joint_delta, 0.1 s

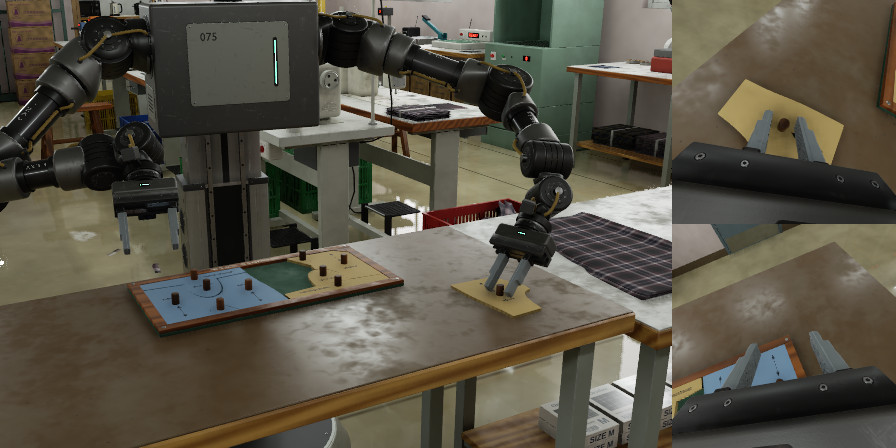R joints 29 49 -62 144 6 -95 -111, 456 -248 141, 76 -6 -65, -8 -100 0, 70. L joints 62 55 -89 70 -32 29 -134, 598 362 22, 32 -68 -66, -90 -43 0, 32. Torso joints 755. Camera 1723 -382 563, -89 33 -30, 35 94 -1

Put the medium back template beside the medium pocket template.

L501500500501499500500468
